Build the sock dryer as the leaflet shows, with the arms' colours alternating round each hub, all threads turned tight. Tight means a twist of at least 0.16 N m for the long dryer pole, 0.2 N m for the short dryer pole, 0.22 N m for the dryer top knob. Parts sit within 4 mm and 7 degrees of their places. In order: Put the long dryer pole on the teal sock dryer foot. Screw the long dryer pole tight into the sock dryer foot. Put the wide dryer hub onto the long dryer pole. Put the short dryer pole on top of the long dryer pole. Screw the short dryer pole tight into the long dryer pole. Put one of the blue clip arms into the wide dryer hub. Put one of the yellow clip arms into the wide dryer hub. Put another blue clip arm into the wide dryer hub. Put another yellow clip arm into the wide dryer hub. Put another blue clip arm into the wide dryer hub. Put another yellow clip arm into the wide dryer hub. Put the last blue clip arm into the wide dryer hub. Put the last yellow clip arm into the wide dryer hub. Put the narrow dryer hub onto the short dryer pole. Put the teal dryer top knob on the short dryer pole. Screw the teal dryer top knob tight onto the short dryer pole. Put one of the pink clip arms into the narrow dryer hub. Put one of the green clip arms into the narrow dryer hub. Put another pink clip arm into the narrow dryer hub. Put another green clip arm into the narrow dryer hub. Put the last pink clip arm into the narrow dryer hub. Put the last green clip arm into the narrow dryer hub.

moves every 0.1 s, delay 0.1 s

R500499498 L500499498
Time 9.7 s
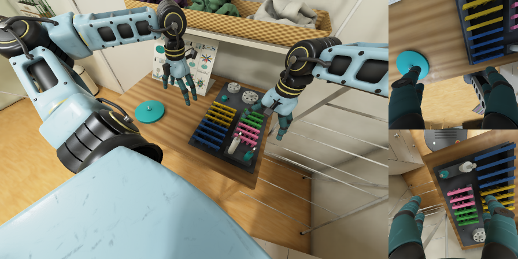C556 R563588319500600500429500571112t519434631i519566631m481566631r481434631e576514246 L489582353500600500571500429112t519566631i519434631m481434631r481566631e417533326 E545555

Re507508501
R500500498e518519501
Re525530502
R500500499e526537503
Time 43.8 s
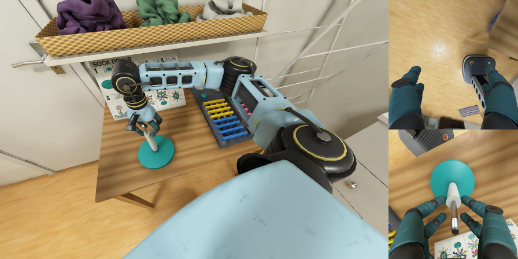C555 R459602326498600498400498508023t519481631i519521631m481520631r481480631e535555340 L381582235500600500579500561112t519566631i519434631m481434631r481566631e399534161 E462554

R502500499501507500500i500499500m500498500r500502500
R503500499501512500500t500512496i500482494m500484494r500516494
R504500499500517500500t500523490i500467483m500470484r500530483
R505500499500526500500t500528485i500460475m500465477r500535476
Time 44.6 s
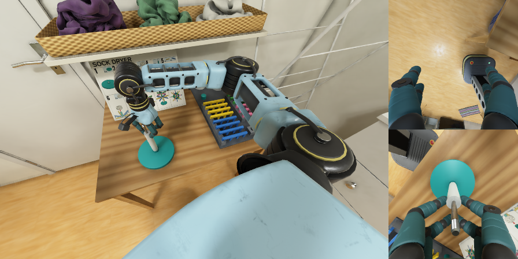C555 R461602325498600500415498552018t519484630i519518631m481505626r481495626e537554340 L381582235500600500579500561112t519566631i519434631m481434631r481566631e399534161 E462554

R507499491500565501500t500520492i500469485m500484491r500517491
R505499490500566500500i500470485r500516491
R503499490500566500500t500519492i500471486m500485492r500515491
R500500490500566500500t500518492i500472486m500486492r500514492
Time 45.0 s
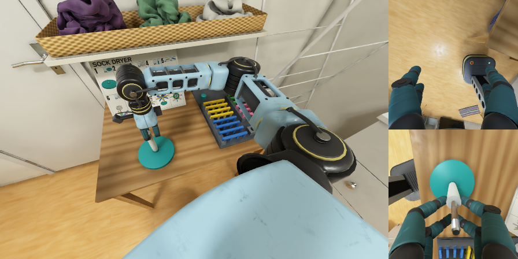C555 R463602322498600502487497599018t519483630i519518631m481505627r481495627e537555340 L381582235500600500579500561112t519566631i519434631m481434631r481566631e399534161 E462554

R499500490500565501500t500518493i500473487m500487493r500513493
R497500491500565501500t500517493i500474488
R495500492500565501500m500488493r500512493
R494499494500566500500
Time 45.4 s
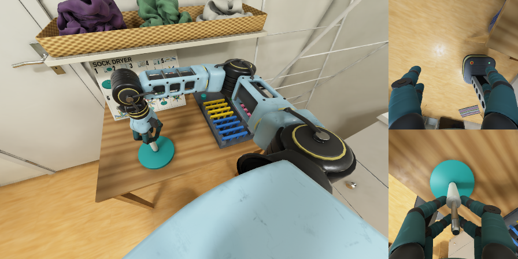C555 R462602319500600503554497584019t519483630i519518631m481506627r481495627e535556340 L381582235500600500579500561112t519566631i519434631m481434631r481566631e399534161 E462554

R493499495500566500500i500475489m500488494r500512494
R492500497500566500500
R492500499500565500500t500517494m500489494
R492500501500566500500t500516494
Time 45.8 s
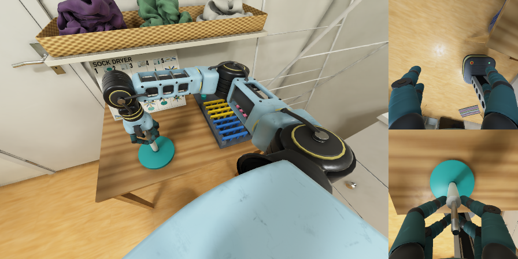C555 R459602317502600502598498519019t519483630i519518631m481506627r481495627e531557339 L381583235500600500579500561112t519566631i519434631m481434631r481566631e399534161 E462554

R492500503501566500500e492499498
R493500505501566500500
R494500507501565500500i500476490m500489495r500511495
R496499508500565501500
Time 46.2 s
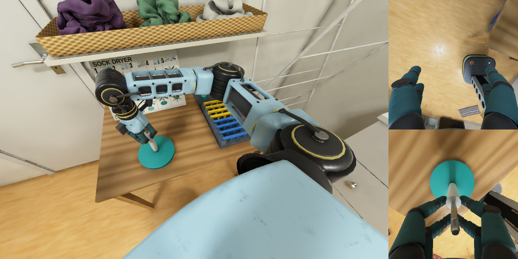C555 R456602317503600501582498442019t518483631i519518631m481506627r481495627e527557338 L381582235500600500579500561112t519566631i519434631m481434631r481566631e399534161 E462554

R498499509500565501500
R500500510500566501500
R501500510500566500500t500515495i500478490m500491495r500509495
R503500510500566500500
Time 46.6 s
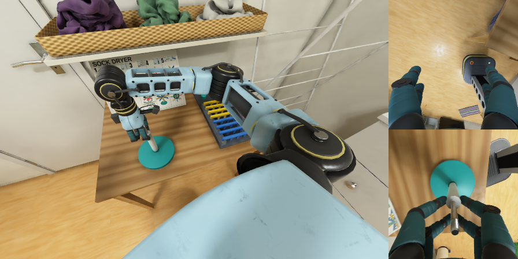C555 R454602321502600498505498400019t518483631i519518631m481506628r481495628e527558338 L381582235500600500579500561112t519566631i519434631m481434631r481566631e399534161 E462554

R505500509500565500500t500514495i500479491m500492496
R507500508500565500500r500508496
R508500507500562500500i499480491m500493496r500507496
R507500505500543500500t501513495i499480492
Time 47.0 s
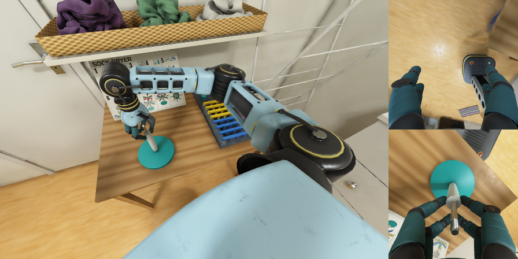C555 R455602324500600497439498421019t518483631i519518631m481506627r481495628e529560338 L381582235500600500579500561112t519566631i519434631m481434631r481566631e399534161 E462554

R504500502500522500500
hold
hold
Rt500514495i499479491m500492496r500508496
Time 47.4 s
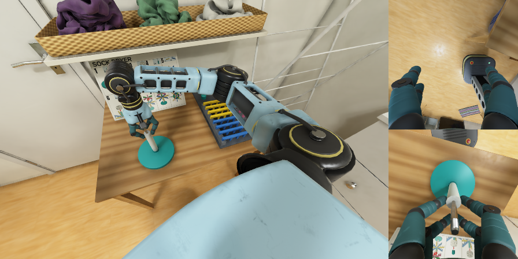C555 R456602325500600497414498449019t519483631i519518631m481506627r481494627e531560338 L381582235500600500579500561112t519566631i519434631m481434631r481566631e399534161 E462554

R502499499500499501500t500511496i499484494m500494497r500506497
R501499499500497501500t500504499i500494498m500498499r500502499
R501500499500493500500t500499500i500501500m500501500r500499500
R499500498500484500500t500497500i500503500m500503500r500497500
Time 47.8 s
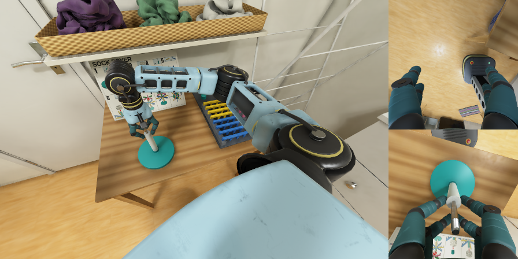C555 R456602325499600497415498448020t519483631i519519631m481507627r481494627e531560338 L381582235500600500579500561112t519566631i519434631m481434631r481566631e399534161 E462554

R498500496500473500500t500495500i500505500m500505500r500495500
R496499494500457500500t500493500i500506500m500511502r500488502
R496499492500444500500t500496500i500502500m500512503r500487503
R496499491500436500500t500499500m500510503r500489503
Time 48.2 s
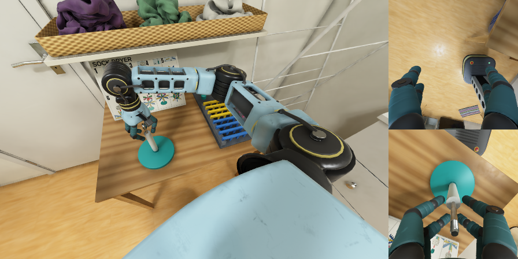C555 R455602324501600497441498420032t519476631i519524632m481514628r481486629e529560338 L381582235500600500579500561112t519566631i519434631m481434631r481566631e399534161 E462554

R498500490500433500500m500507502
R500500489500433500500r500496501
R503499489500433501500
R505499490500433500500
